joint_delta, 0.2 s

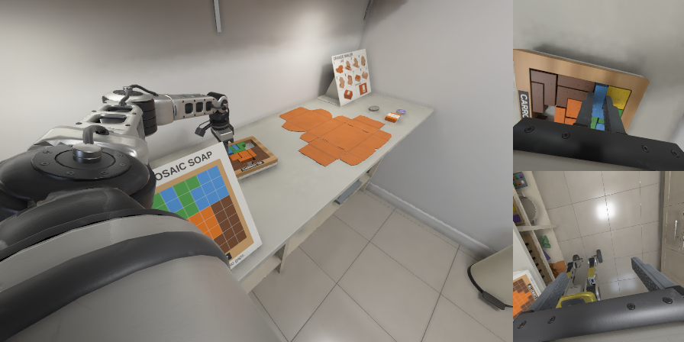R joints -17 136 40 104 -45 92 -142, 366 -255 394, 0 0 -100, 0 -100 0, 110. L joints 63 74 -77 57 -89 73 152, 402 611 47, 2 1 -100, 18 98 1, 18. Torso joints 480. Base. Head 49 42. Camera 95 63 499, 49 56 -67, 75 -66 0

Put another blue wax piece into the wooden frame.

L500500500500500500500482 B500500500 E500500
